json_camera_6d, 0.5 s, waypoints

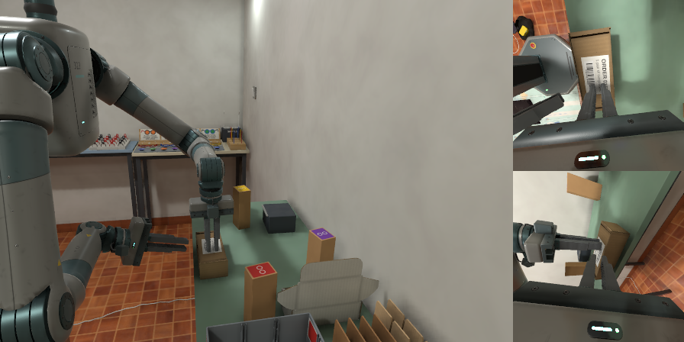R -226 226 971, 81 20 56, -32 94 13, 13. L -140 241 1004, -2 95 32, 97 -6 25, 13. Base. Camera 619, 3 -95 -31
{"right": {"position": [-0.226, 0.226, 0.971], "rotation": [0.499, 0.284, -0.819, -0.320, 0.938, 0.130], "gripper": 0.013}, "left": {"position": [-0.140, 0.241, 1.004], "rotation": [-0.260, -0.315, 0.913, 0.965, -0.061, 0.254], "gripper": 0.013}, "base": [0.000, 0.000, 0.000]}

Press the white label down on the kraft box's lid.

{"right": {"position": [-0.225, 0.226, 0.972], "rotation": [0.497, 0.287, -0.819, -0.326, 0.936, 0.131], "gripper": 0.013}, "left": {"position": [-0.140, 0.237, 1.002], "rotation": [-0.260, -0.312, 0.914, 0.965, -0.061, 0.254], "gripper": 0.013}, "base": [0.000, 0.000, 0.000]}
